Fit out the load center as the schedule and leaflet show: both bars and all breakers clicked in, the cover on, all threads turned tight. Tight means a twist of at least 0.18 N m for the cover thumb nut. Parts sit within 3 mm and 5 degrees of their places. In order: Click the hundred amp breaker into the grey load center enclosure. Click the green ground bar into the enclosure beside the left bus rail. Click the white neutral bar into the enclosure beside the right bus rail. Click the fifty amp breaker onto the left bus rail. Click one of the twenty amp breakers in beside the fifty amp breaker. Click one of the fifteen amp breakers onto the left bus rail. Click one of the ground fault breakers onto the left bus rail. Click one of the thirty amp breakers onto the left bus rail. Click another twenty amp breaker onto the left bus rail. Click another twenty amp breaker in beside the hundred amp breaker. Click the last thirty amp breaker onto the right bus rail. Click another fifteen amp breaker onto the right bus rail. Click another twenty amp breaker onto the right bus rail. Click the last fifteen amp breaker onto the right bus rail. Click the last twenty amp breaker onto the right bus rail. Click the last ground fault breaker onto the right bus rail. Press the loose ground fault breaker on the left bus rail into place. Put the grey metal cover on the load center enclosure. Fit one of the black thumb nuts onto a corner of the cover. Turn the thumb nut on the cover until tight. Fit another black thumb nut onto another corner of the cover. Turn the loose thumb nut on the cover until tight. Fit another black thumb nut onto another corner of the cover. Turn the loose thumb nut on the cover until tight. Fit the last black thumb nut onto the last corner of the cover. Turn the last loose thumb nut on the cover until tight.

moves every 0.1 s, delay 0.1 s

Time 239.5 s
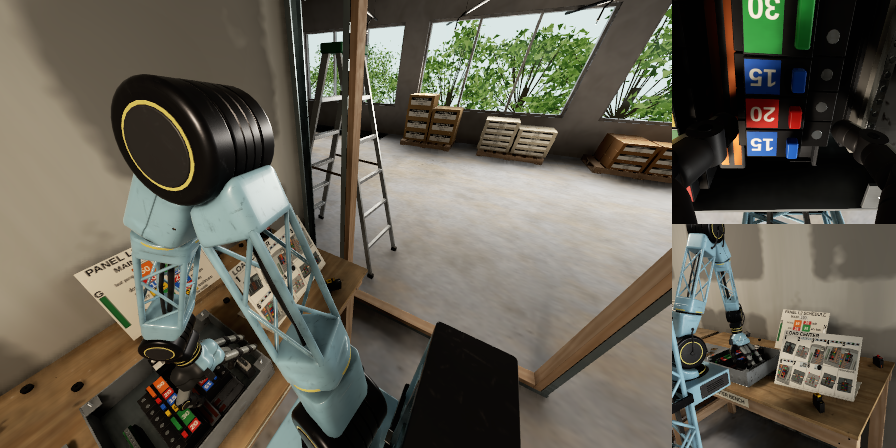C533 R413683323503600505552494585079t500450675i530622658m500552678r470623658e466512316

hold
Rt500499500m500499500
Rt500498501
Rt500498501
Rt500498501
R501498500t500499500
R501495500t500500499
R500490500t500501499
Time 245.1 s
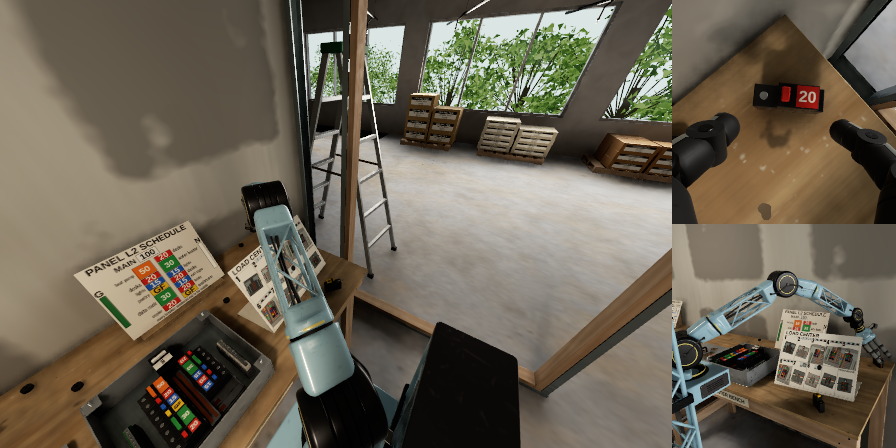C533 R396684516488586549597500524079t500449676i530625657m500551678r470624657e452574390

R498524517500502500500
R499517512
R498513507
R499507503
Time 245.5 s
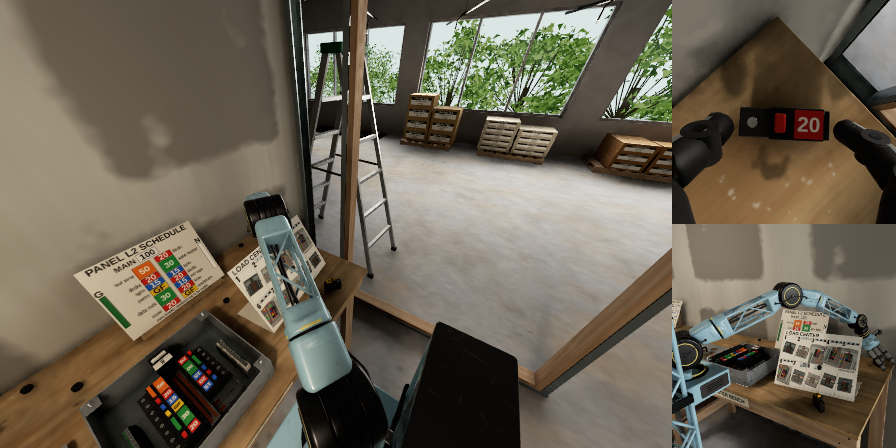C533 R395694523489587549598500522087t500444676i530625657m500554678r470624657e450587394

hold
hold
R500499500
Rt500502500m500498500
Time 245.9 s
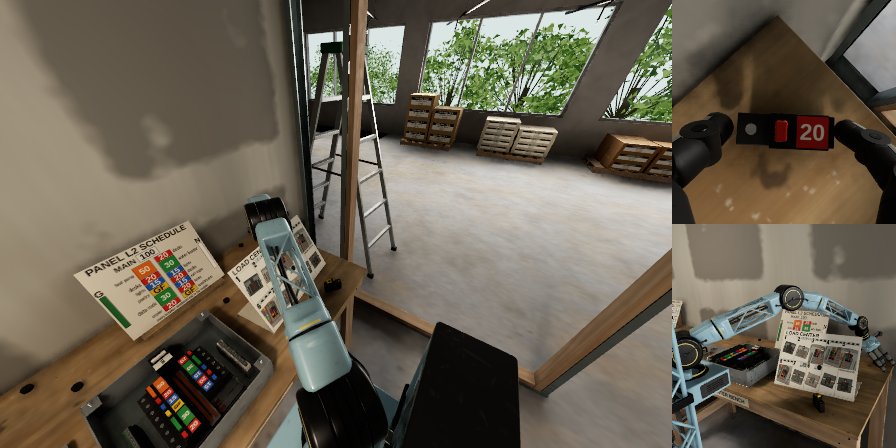C533 R395696524489586549598500521088t500444676i530625657m500555678r470624657e450589395

Rt500506500m500494500
Rt500509500m500491500
Rt500511500m500489500
Rt500512500m500489500
Rt500504500i500499501m500493500r500499501
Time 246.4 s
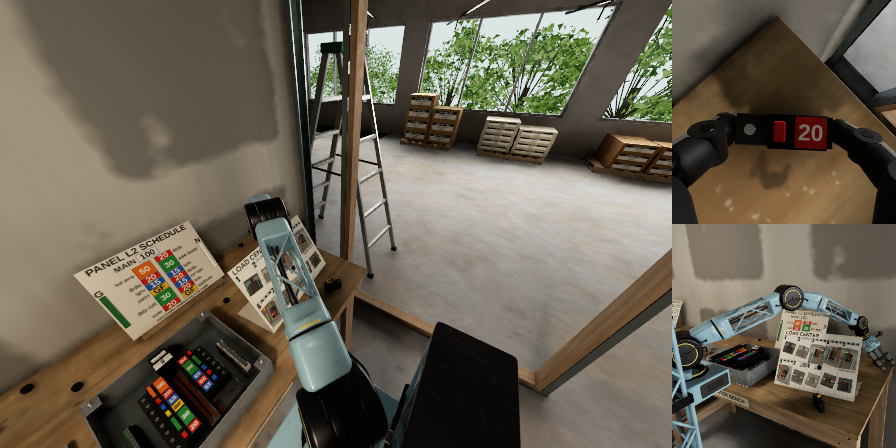C533 R395696524489586549598500521072t500452676i530625657m500547678r470624657e450589395

Rt500513498i500494505m500477496r500494505
Rt500523495i500493506m500461489r500493506
Rt500526494i500492506m500458487r500492506
Rt500529493i500492506m500456486r500492506
Ri500492506m500456487r500492506
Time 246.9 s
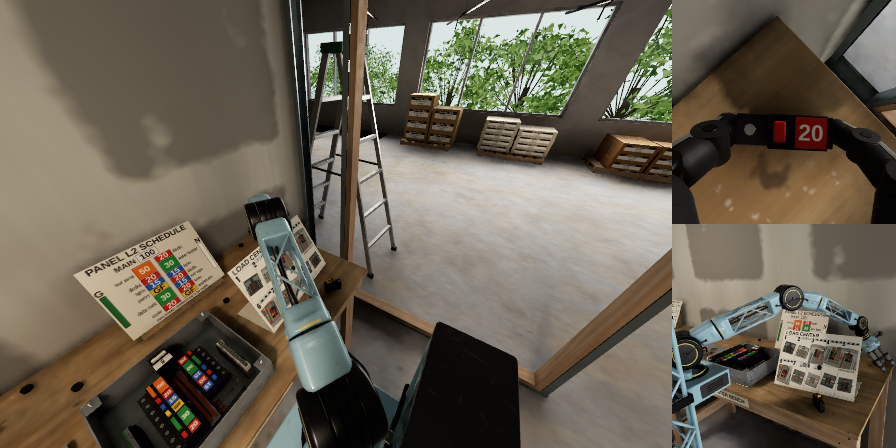C533 R395696524489586549598500521069t500453676i530618662m500545678r470618663e450589395

Ri500492505r500492505
Ri500492505r500492505
R500498498i500492505r500492505
R502492488i500492505r500492505
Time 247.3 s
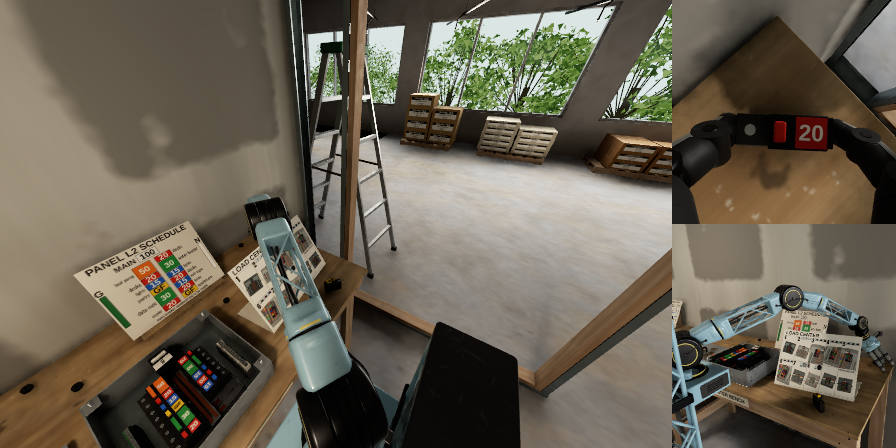C533 R395696524489586549598500521069t500453676i530608669m500545678r470608669e450589395

R505485475500499500500i500492505r500492505
R508485460
R510491450500498500500
R510498450
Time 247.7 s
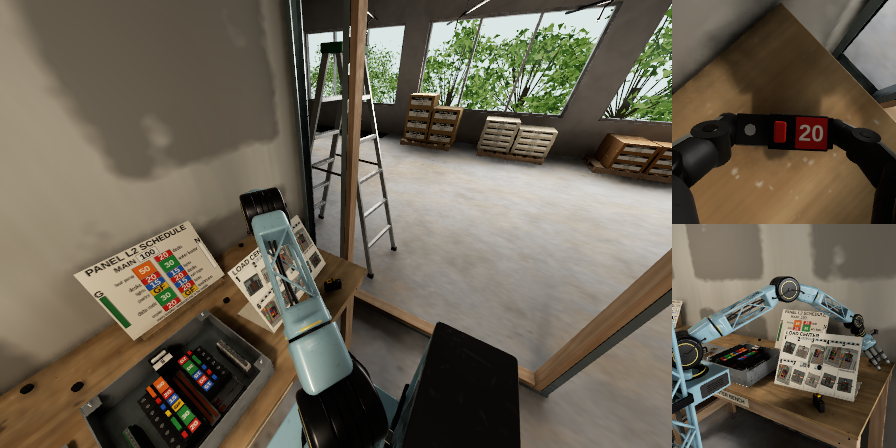C533 R397692515488586549597500522069t500453676i530599675m500545678r470599675e450576390

R508502460
R506507474
R502511488
R501510497
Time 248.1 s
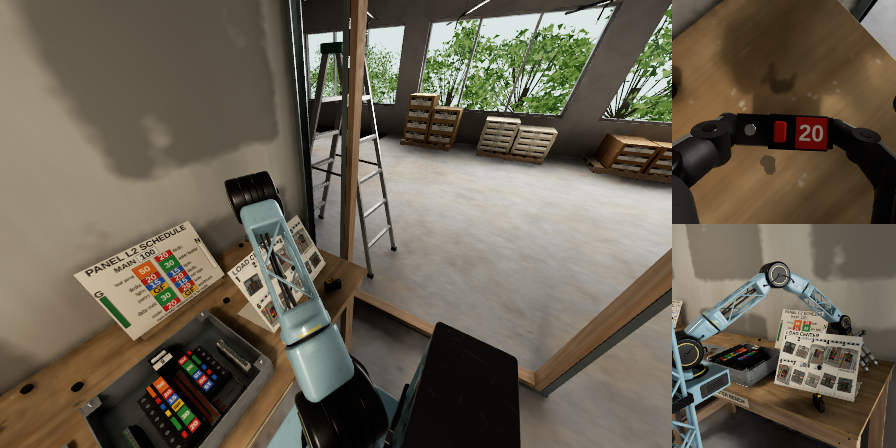C533 R400692498488586550597500524069t500453675i530598675m500545678r470598675e449563381

R500510500
R500507500
R500503500500499500500
hold
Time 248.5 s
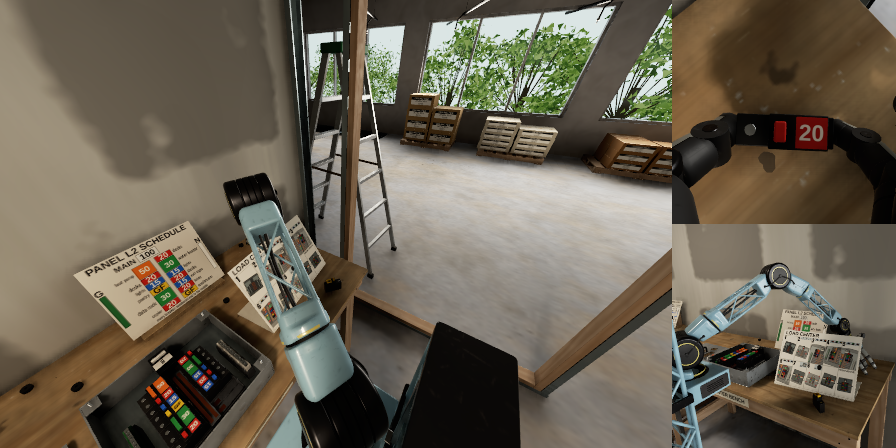C533 R400696497488586549597500524069t500453675i530598675m500546678r470598675e448565381

hold
R500501499t500523496m500464491
Rt500509499m500486498
R500500500t500499500m500500501
R500499500m500501500
R501498499t500499500
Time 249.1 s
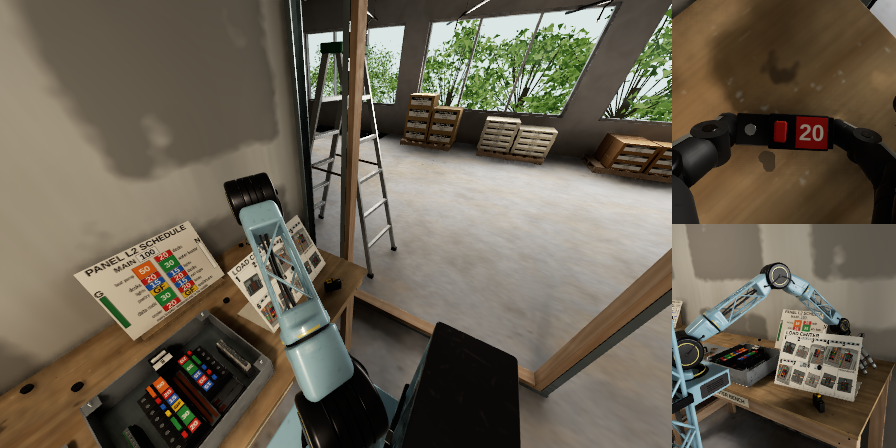C533 R400696497488586549597500525071t500452676i530598675m500547678r470598675e448564381

R502496498
R503491496t500498500m500501500e506492497
R504486493t500493500i500508496m500505500r500508496e509487495
R505479489499497500500t500489500i500515491m500510500r500515491e515480494
